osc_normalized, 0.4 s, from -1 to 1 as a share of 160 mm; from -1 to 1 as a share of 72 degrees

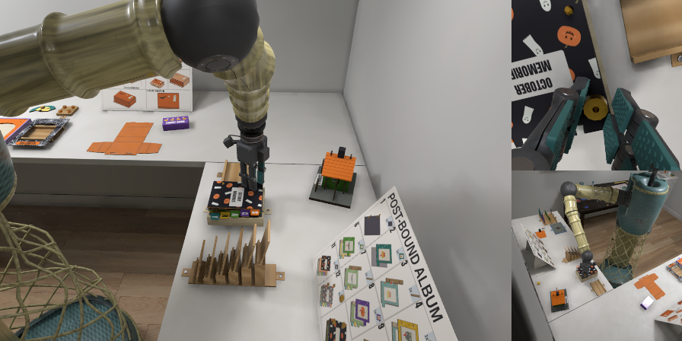R 698 -344 937, 0 0 -100, 97 22 0, 28. Base. Camera 178 -928 1603, 52 58 -63, 73 -68 -1

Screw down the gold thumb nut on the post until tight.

[-0.001, 0.001, 0.001, 0.001, 0.000, 0.617, 0.51, 0.000, 0.000, 0.000]
